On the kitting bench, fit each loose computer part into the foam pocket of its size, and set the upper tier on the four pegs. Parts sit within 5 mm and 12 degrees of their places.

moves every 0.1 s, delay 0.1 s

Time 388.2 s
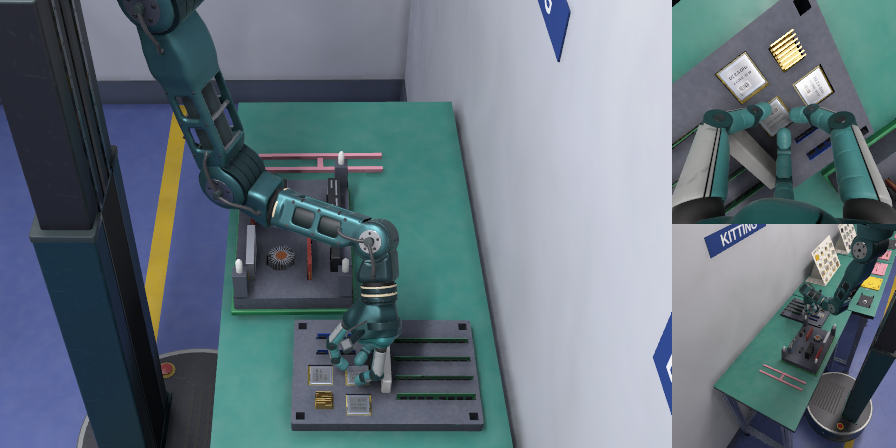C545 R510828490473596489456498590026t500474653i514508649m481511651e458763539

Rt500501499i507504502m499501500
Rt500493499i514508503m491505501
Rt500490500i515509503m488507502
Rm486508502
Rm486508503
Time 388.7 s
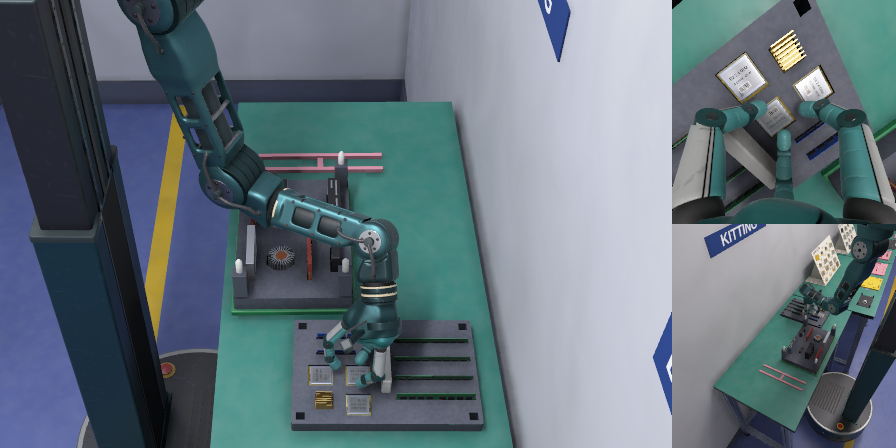C545 R510828489473596488456498590046t500465652i528516652m478513650e458763539

Rt500499500m486508503
Rm485508503
R500501502m485509503
R500500502m484509504
R500495501500502500500m486508503
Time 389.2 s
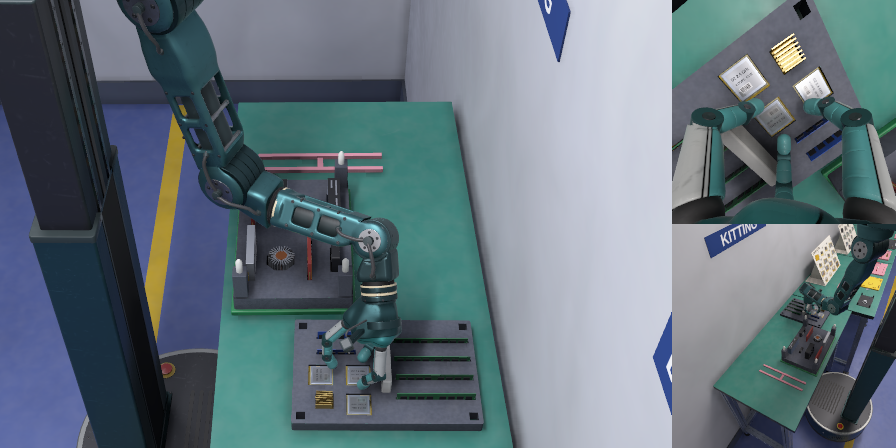C545 R510827490473596488456498590054t500464653i530518653m469518651e458763539

R500486501499507498500
R503480500498511496500t500495500i505503500m488507501
R506481500498515494500t500489500i510506500m493504499
R510485500498517493500t500484500i514508500m489506498
R513489501498518493500t500482500i516509500m487507498
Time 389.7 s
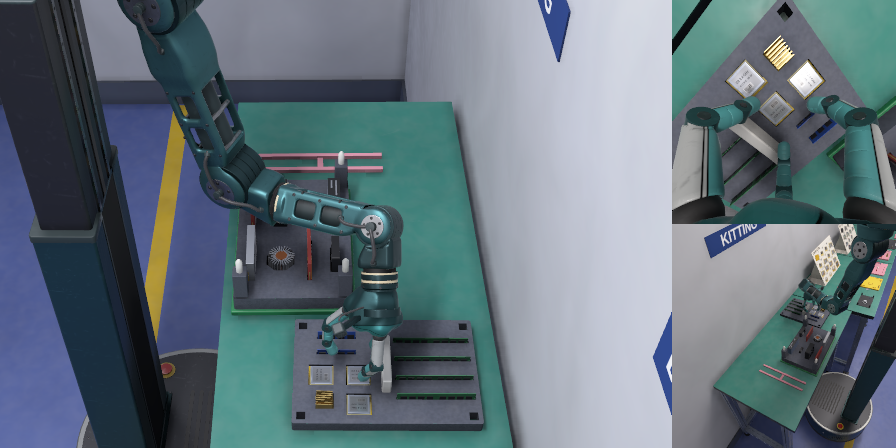C545 R511819490479597491476504597077t500454653i539522653m457525653e459762539

R516491501498518493500t500482500i516509500m481511498
R518494501499518494500t500482500i516509500m476514497
R518496500500518494500t500486500i513508500m487507499
R516496500500518494500m498501501
R515497501500518494500
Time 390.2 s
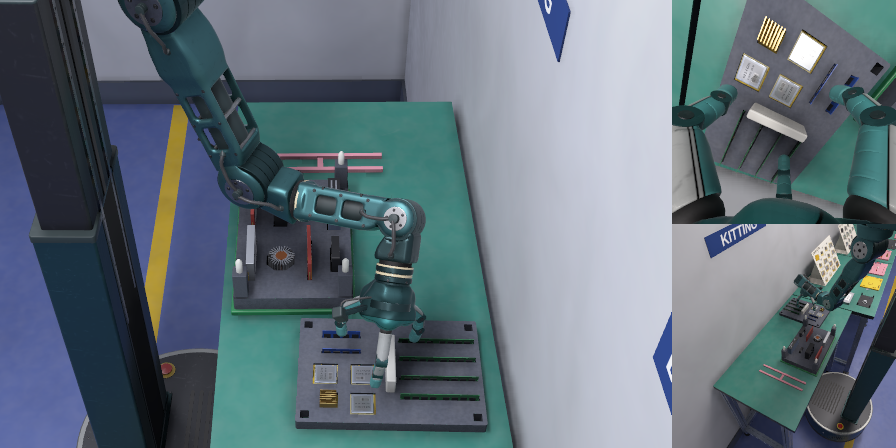C545 R521816491489599495511506599127t500430653i560535653m434538651e468759536

R516499501500518494500
R517500501501518495500
R517500501502518495500m501499500
R515503501502516495500
R511510500501513496500
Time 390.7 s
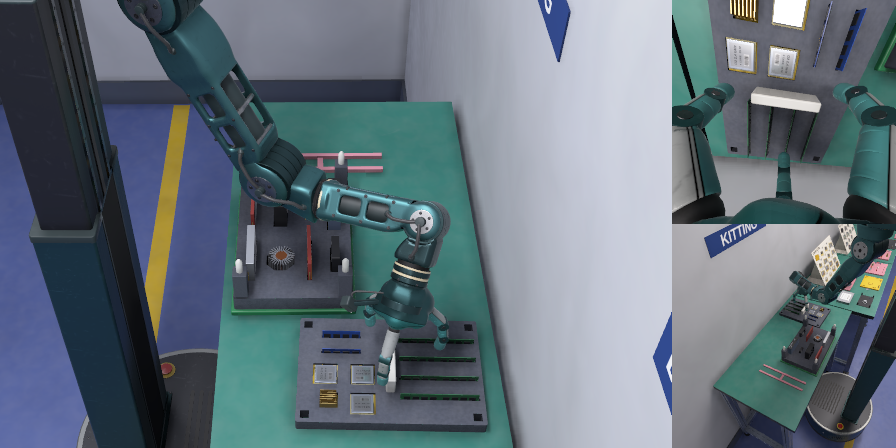C545 R530816491498600499543502590126t500429653i561535653m438536652e477754532

R507512500501508498500
R503506500500503499500
hold
hold
R504506501500501500500
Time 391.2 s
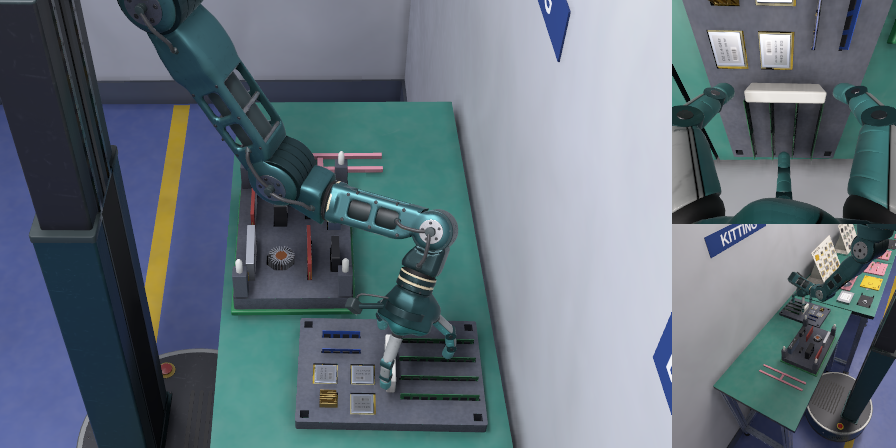C545 R531819491500600500550500587125t500429653i561535653m438536652e480753531

R507512501
R506517500501501500500
R502518500
R500513500
R500507500
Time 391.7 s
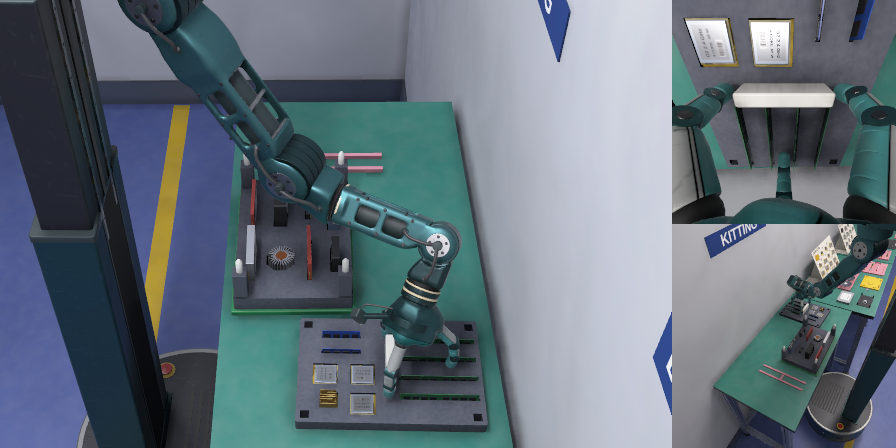C545 R533827492500600501551500586125t500429653i561535653m438536652e484750530

hold
hold
Rt500502499i499499499m503498500
Rt500508500i494497500m508496500
Rt500511500i491495500m511494500
Rt500510500i490494500m511494500
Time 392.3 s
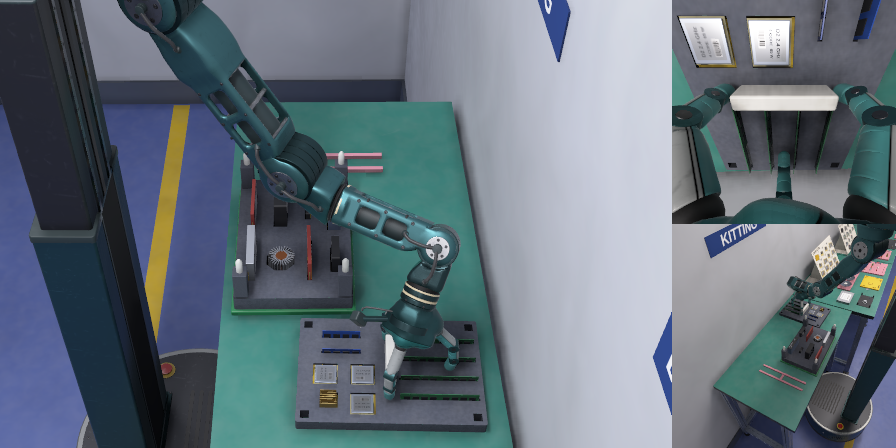C545 R534827491500600500551500586116t500434652i558534653m443533652e484749530

Rt500496500i501500500m511494500
Rt500500501i494497501m504497501
Rt500510501i482490500m513492499
Rt500522500i470483498m522487497
Rt500523499i469482496m524486495
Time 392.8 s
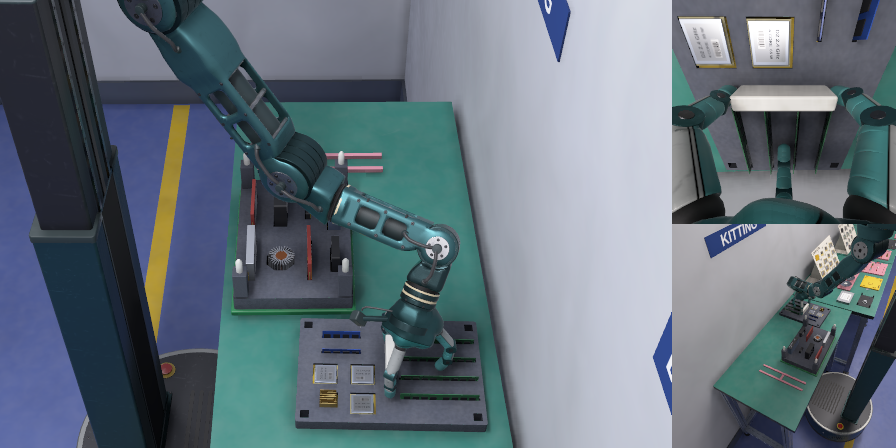C545 R533828492500600500551500586105t500435653i555532653m455526653e484749530

R501499499t500528497i464479493m522487493
R501497500t500529497i464479493
R501494500m506497498
R500492500499500500500t500525498i468482494m498501502
R499489500t500520499i473484496m493504504
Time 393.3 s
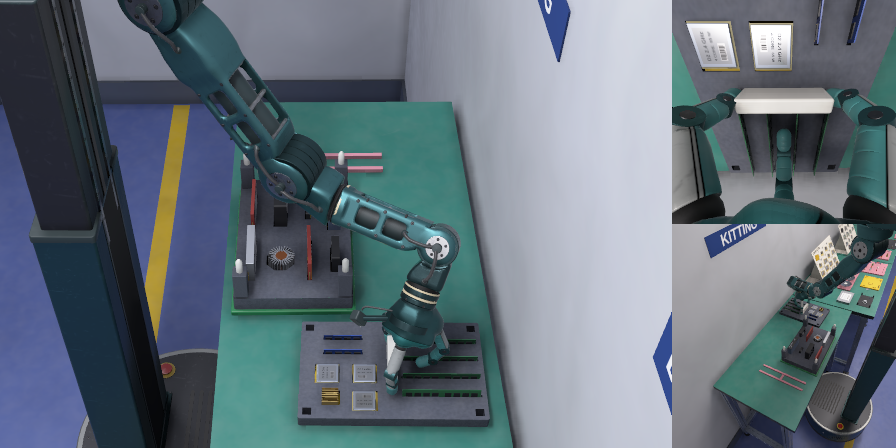C545 R534826491500600501551499586075t500441652i551529653m483510646e483750530

R499486501t500517499i476486497m491505504
R499485501t500515500i478487498m491505503
R500486500t500514500i479488498
R500491500t500516499i477487497m497502500
Rt500519499i474485497m502499499
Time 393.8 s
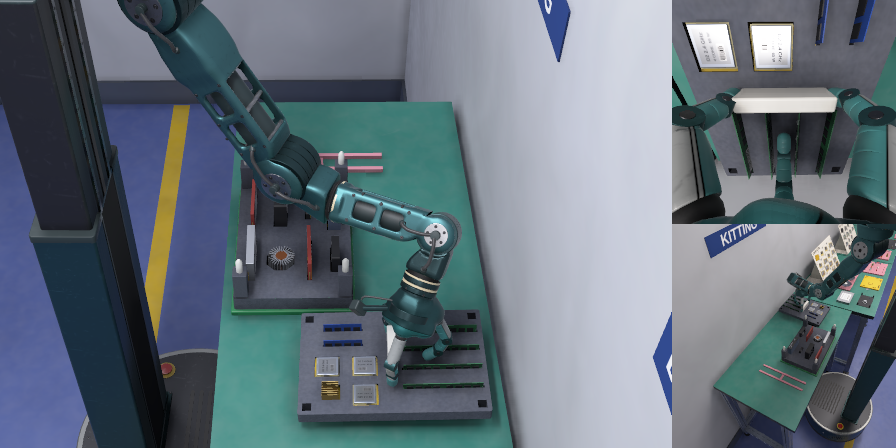C545 R534820492501600500551500586086t500439652i553531653m473516651e482751531

Rt500521499i471483496m506497498
Rt500523498i469482495m507496497
R500495500500499501500i468482495
R499479501500495501500i468482495m502499499
R498462504500490501500
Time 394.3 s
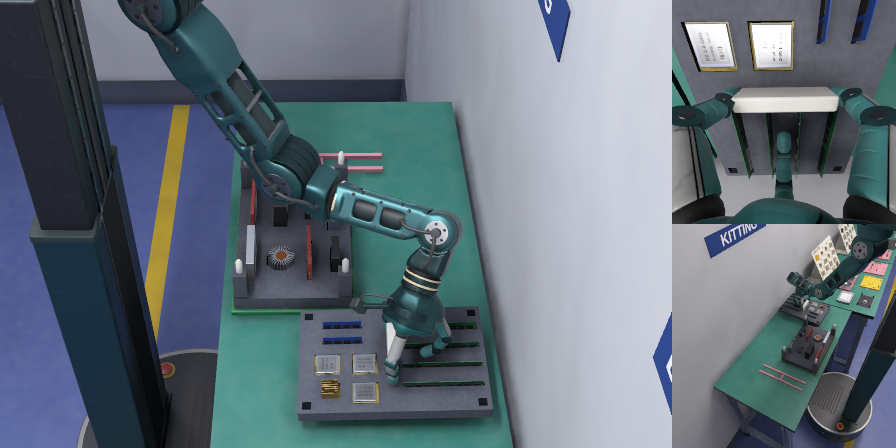C545 R533818492500600500550500587083t500438652i555532652m479512647e481752531

R494456509499485501500t500522499i468483496m498501501
R490456514499483501500
R486461521500482501500
R484465526500482501500
R481472531499482501500t500524499i466482496m501499500
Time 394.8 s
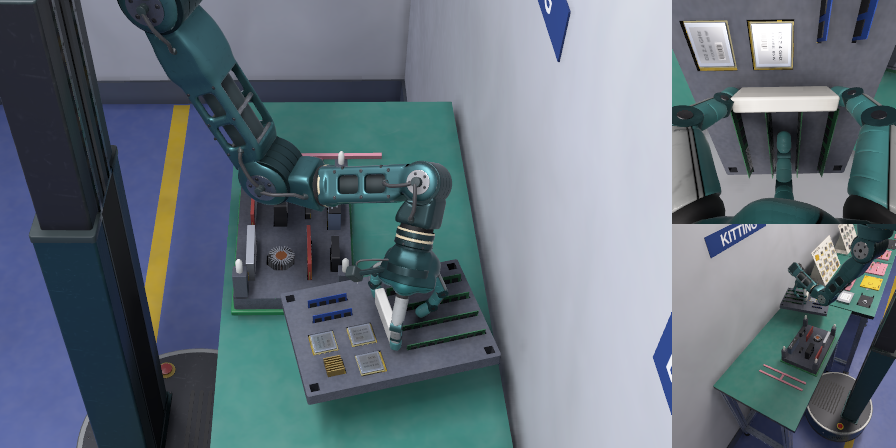C545 R529796499500600499522501597086t500437652i556532652m477513648e472758537

R479477534499482501500i466482496
R478482536500482501500i465482495
R477486538500482501500i465482495
R476490539500481501500i466482495
R475493539500481501500t500523499i466483496
